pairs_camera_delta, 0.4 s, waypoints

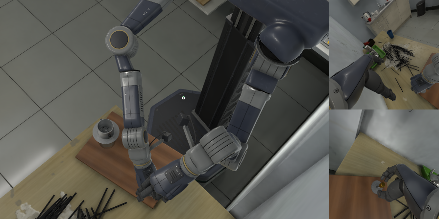R -43 265 1330, -9 45 89, 46 81 -36, 33, tips 16 22 125, 24 70 126, 6 71 126, -10 40 66, -21 39 60. L -13 201 1021, -15 43 89, 86 -39 33, 96, tips 15 12 123, 23 -106 124, 6 -106 125, -10 -40 66, -22 -39 60. Base. Camera 1363, 9 -45 -89

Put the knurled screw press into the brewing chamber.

R: position x=+0 y=+0 z=+0 grip=-15 thumb thumb_x=+0 thumb_y=+8 thumb_z=-1 index index_x=+0 index_y=-4 index_z=-1 middle middle_x=+0 middle_y=-5 middle_z=-1 ring ring_x=+0 ring_y=+0 ring_z=-1 little little_x=+0 little_y=+0 little_z=-1 | L: position x=+0 y=+0 z=+0 rotation rx=-0.1 ry=+0.0 rz=+0.0 thumb thumb_x=+0 thumb_y=+0 thumb_z=+0 index index_x=+0 index_y=+0 index_z=+0 middle middle_x=+0 middle_y=+0 middle_z=+0 ring ring_x=+0 ring_y=+0 ring_z=+0 little little_x=+0 little_y=+0 little_z=+0 | base forward=+0 left=+0 turn_left=+0.0
